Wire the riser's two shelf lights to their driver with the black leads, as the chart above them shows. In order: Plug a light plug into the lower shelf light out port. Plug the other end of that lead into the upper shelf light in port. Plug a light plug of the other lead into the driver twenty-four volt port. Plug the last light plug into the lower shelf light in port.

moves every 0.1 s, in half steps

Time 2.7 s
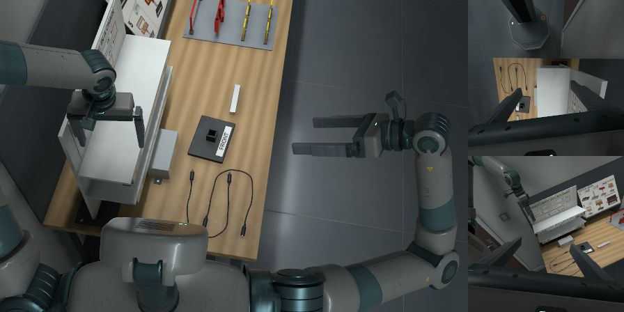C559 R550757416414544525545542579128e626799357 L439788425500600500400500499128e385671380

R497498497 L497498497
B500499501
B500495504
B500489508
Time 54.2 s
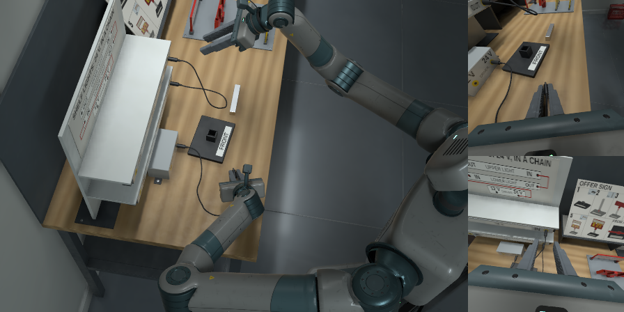C559 R491805521425565511515500599038e599823511 L517888462489567574599500516012e485815343

hold
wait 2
L503482490500494500500
L500464479500488500500
L489442467500476500500
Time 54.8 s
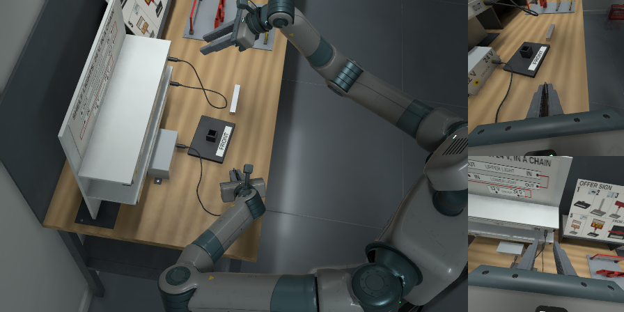C559 R491805522425565511515500599038e599823511 L518886461487567573598500518011e485815343

L477432456500464500500
L460430448499456502500
L446434443499452502500
L433442443499450502500
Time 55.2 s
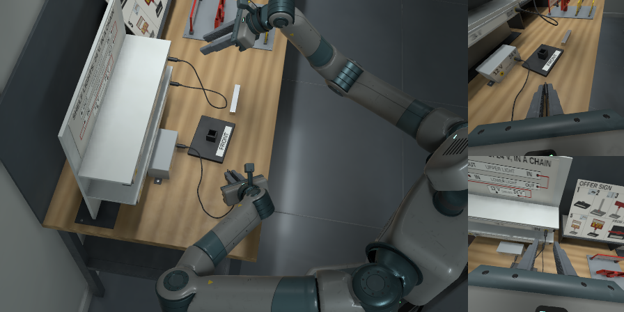C559 R491805521425565511515500599038e599823511 L512875454471567568592500539011e484812340

L426448442500450500500e495474485
L419454441500450500500
L416456441500450500500
L416458441499448502500
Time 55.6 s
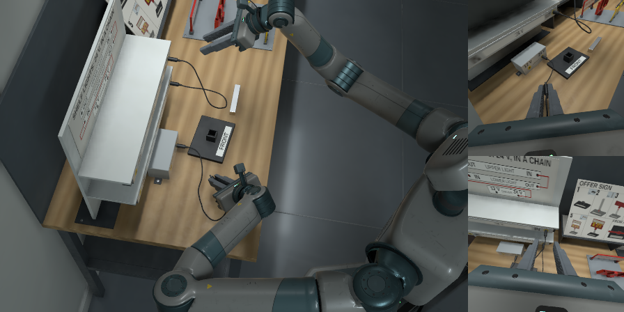C559 R491805521425565511515500599038e599823511 L499868444454567558578499563011e483808336

L416460441497448500500
L417462440497448500500
L416462441497450500500
L416462444500450500500
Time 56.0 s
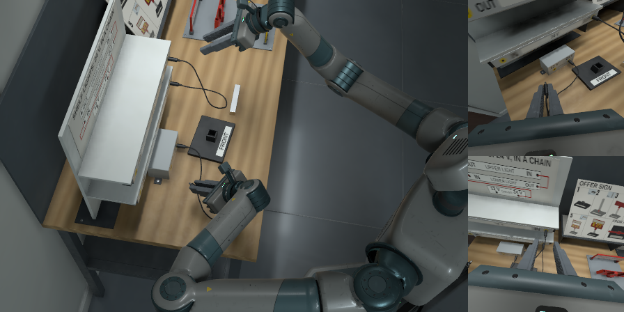C559 R491805521425565511515500599038e599823511 L485862435440568542557500582011e483805335

L416464447500450500500
L418470454500452500500
L425474462499458502500
L436480474499464502500
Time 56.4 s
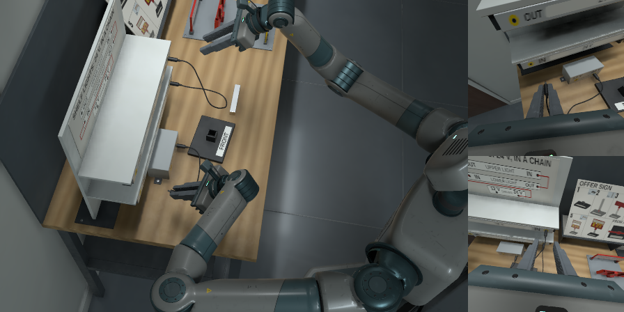C559 R491805521425565511515500599038e599823511 L471857427431568524533500594011e482802334

L446484483499472502500
L454490489499478502500
L461492493500484500500
L469494497500488500500
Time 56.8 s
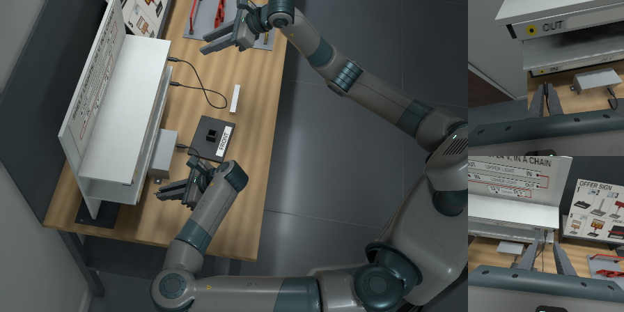C559 R491805521425565511515500599038e599823511 L462855425428568514519500598011e482801336

L474496499
L482498500
L486498501500498503500
hold
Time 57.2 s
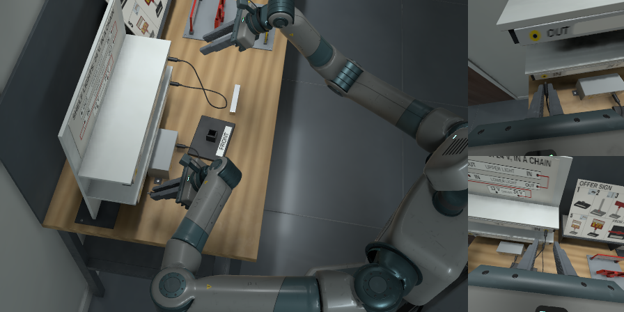C559 R491805521425565511515500599038e599823511 L458855425428568511516500599011e482801337

L497498500
L500498500500500500500
hold
hold
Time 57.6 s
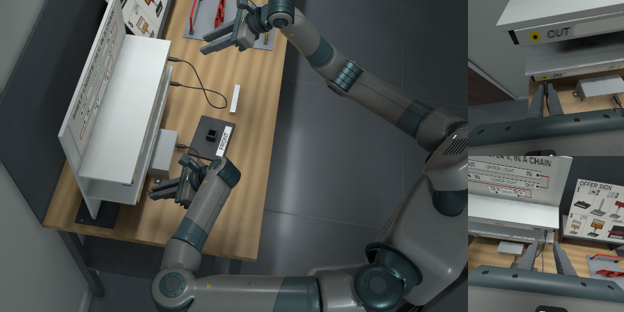C559 R491805521425565511515500599038e599823511 L457855425427568511515500599011e482801337

hold
L498496499
L493496499501498498500
L487496500
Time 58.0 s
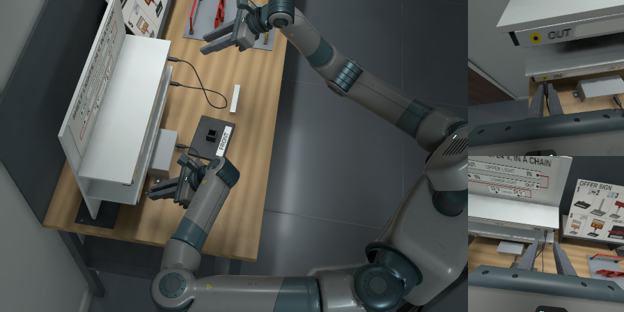C559 R491805521425565511515500599038e599823511 L457855425428568511515500599011e482801337

L483496501
L482496503500500500500
L483498501
L485498503
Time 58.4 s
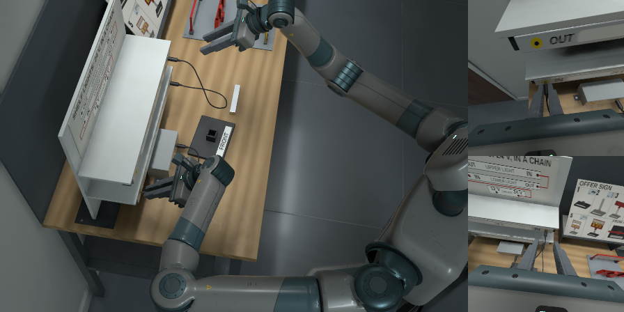C559 R491805521425565511515500599038e599823511 L454854426428568511515500599011e482801336

L485498503
L482498503
L479498503
L479498503
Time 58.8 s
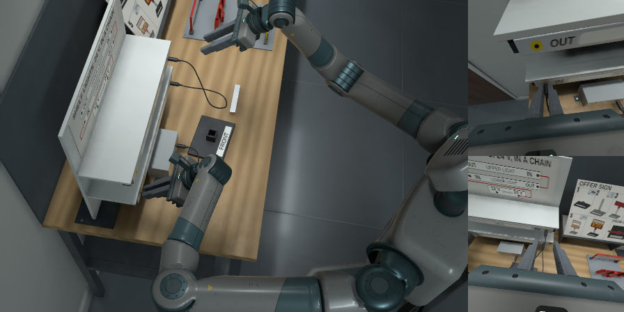C559 R491804521425565511515500599038e599823511 L452854426429569511515500599011e482800336

hold
L489500501
L497498500
L501498498
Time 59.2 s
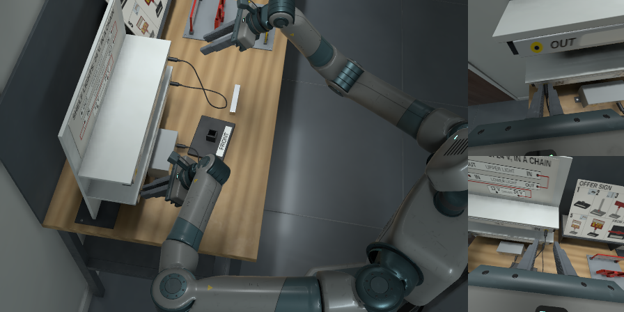C559 R491805521425565511515500599038e599823511 L452855426428569511515500599011e482800336

L506498500
L507498498
hold
hold
hold
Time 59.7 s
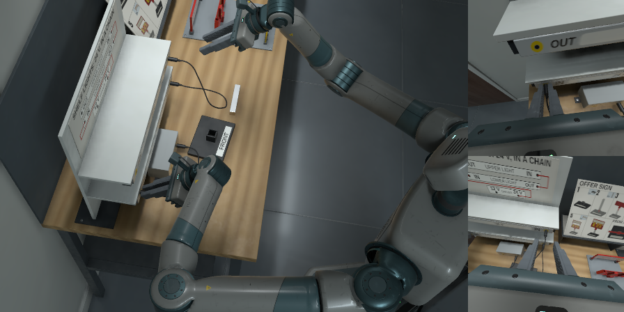C559 R491805521425565511515500599038e599823511 L452855426428568511515500599011e482801336

L506498500500500500527
hold
hold
hold
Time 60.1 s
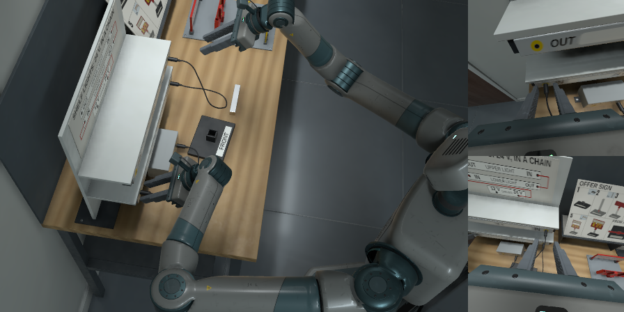C559 R491805521425565511515500599038e599823511 L452855426428568511515500599038e482801336

L508490499
L520474496
L535452490500504500500
L551434480500508503500e497464482
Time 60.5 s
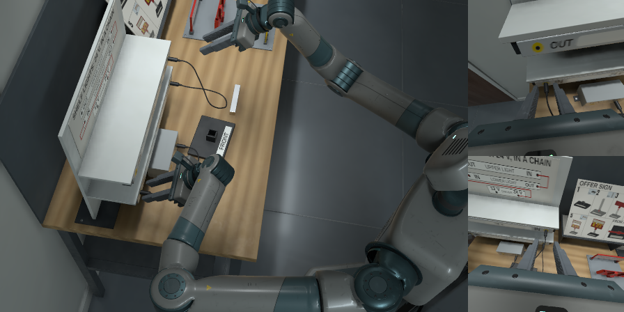C559 R491805521425565511515500599038e599823511 L454852426428568511515500599038e482799336

L564424468500516503522
L573424455500526506500
L572434446500532506500
L567446444500532506500
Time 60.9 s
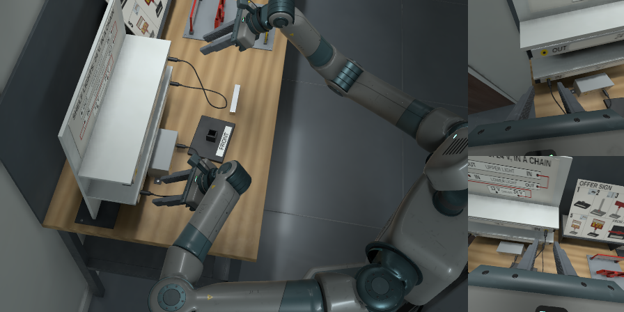C559 R491805521425565511515501599038e599823511 L465840419428566521527500596060e482793327

L554460452502526504500
L540472463500518503500
L527482478500512503500
hold
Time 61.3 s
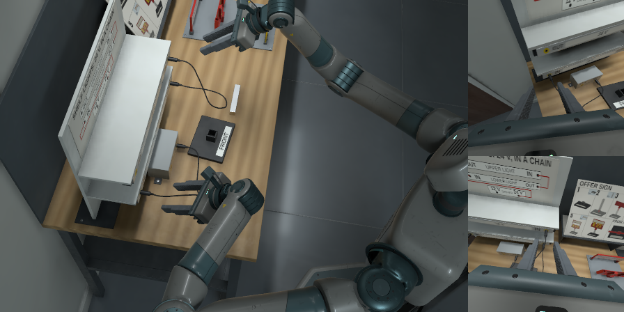C559 R491805521425565511515500599038e599823511 L472835412430564530539500592060e483790316

hold
hold
hold
hold
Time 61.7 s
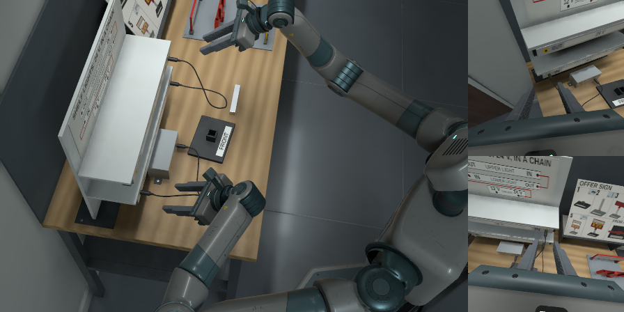C559 R491805521425565511515500599038e599823511 L473834412430564531540500592060e484790315

hold
hold
hold
hold
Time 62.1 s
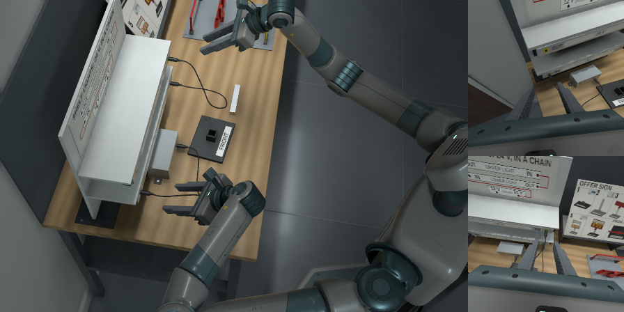C559 R491805521425565511515500599038e599823511 L473834412430564531540500592060e484790315

done
